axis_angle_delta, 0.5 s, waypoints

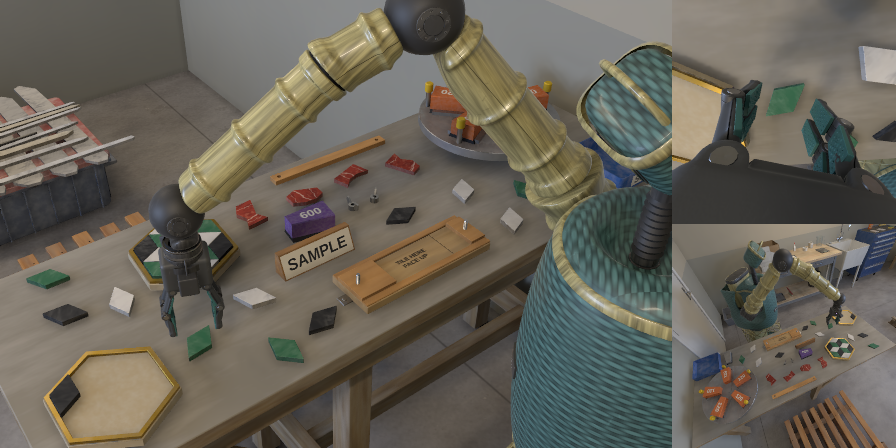R 751 -10 66, 0 0 -100, -91 -41 0, 65. Base. Camera 341 913 1039, 13 -78 -62, -99 -17 0

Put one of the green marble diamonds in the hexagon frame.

position: -0.4 0.4 -3.7; rotation: 0.03 0.01 -1.00 1.7; gripper: 5.4
base: 0.0 0.0 0.0
